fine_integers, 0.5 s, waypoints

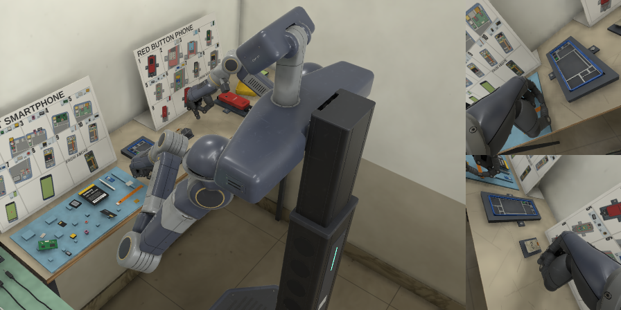R 484 -215 75, 0 0 -100, 77 64 0, 0, tips 21 44 80, 17 48 125, 6 44 74, -10 40 66, -22 39 60. L 426 91 28, 2 -1 -100, -100 -8 -2, 1, tips 18 -35 106, 18 -58 108, 6 -45 64, -10 -41 58, -22 -42 52. Base. Camera -434 849 1078, 45 -62 -64, -79 -61 4
48424,-21484,7532,13313,28420,-11,0,2119,4448,8041,1737,4768,12451,605,4363,7424,-1020,4014,6579,-2192,3867,5980,42585,9116,2825,-23005,21277,-328,112,1807,-3520,10607,1833,-5809,10769,628,-4455,6416,-995,-4127,5793,-2204,-4151,5231,0,0,0

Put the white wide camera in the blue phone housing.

48414,-21467,7559,13311,28427,-4,0,2116,4458,8048,1740,4832,12437,604,4363,7415,-1024,4015,6565,-2181,3869,5974,52327,3840,2830,-22405,22215,-705,0,1809,-3835,10417,1931,-5425,10559,628,-4466,6420,-1002,-4139,5786,-2140,-4072,5279,7,1,0
